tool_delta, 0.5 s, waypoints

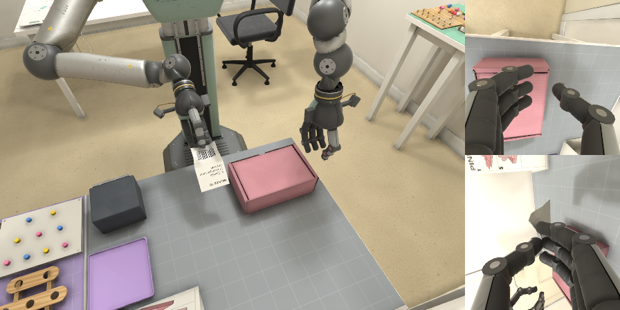R -92 519 473, 31 42 -85, -16 91 39, 0, tips 0 -8 144, 23 1 145, 0 6 147, -23 1 145. L 218 532 459, 7 98 -20, 34 -21 -92, 24, tips 0 22 145, 23 -20 147, 0 -20 146, -23 -21 147. Base. Camera 686, -2 77 64, 100 2 0

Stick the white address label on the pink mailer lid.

R323476555480501500500t500504498i500500500m500494497r500500500 L502500500500500500501t500500500i500500500m500500500r500500500 B500500500
